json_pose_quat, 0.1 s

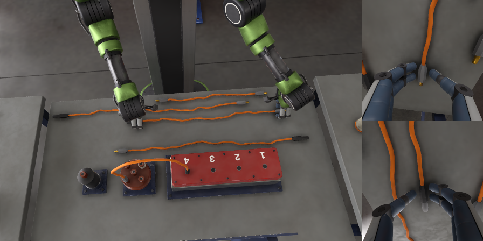R 306 -148 17, 4 -9 -100, 100 -1 4, 25, tips 0 -21 145, 12 21 147, -12 21 147. L 304 445 18, 5 9 -99, -100 -2 -5, 25, tips 0 21 145, 12 -21 146, -12 -20 146. Base. Camera 780 28 1040, -41 0 -91, 6 100 -3
{"right": {"position": [0.306, -0.148, 0.017], "rotation": [0.046, 0.710, 0.703, -0.015], "gripper": 0.025, "thumb": [0.000, -0.021, 0.145], "index": [0.012, 0.021, 0.147], "middle": [-0.012, 0.021, 0.147]}, "left": {"position": [0.304, 0.445, 0.018], "rotation": [0.048, -0.713, 0.700, 0.015], "gripper": 0.025, "thumb": [0.000, 0.021, 0.145], "index": [0.012, -0.021, 0.146], "middle": [-0.012, -0.020, 0.146]}, "base": [0.000, 0.000, 0.000]}

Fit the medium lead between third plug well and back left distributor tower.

{"right": {"position": [0.307, -0.147, 0.015], "rotation": [0.047, 0.710, 0.703, -0.014], "gripper": 0.023, "thumb": [0.000, -0.018, 0.146], "index": [0.012, 0.018, 0.147], "middle": [-0.012, 0.019, 0.147]}, "left": {"position": [0.304, 0.445, 0.017], "gripper": 0.023, "thumb": [0.000, 0.018, 0.145], "index": [0.012, -0.017, 0.146], "middle": [-0.012, -0.017, 0.146]}}
